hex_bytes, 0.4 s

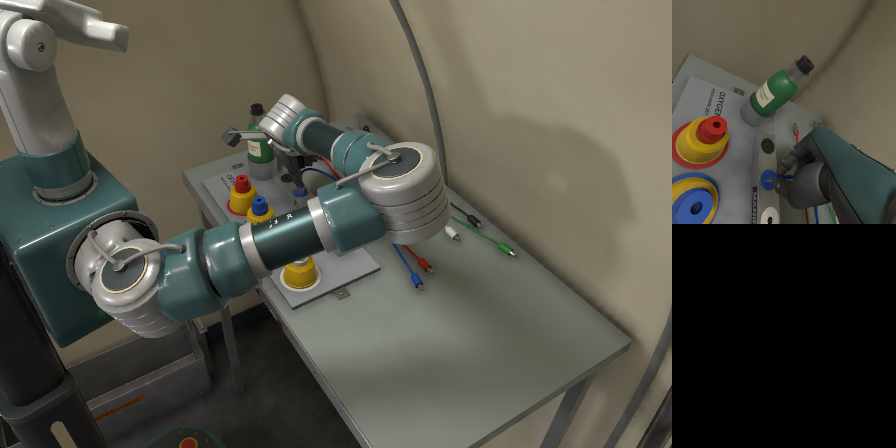R -73 720 926, 12 99 0, -2 0 100, 0, tips 15 40 124, 16 57 126, 7 44 69, -10 41 61, -21 40 56. Base. Camera 794, 0 67 74, 100 0 0

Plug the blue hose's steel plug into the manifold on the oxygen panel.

8007FE7E5800800800DD07F96FE8267EA8F481E8007F48378027EF8217FC800819800800800
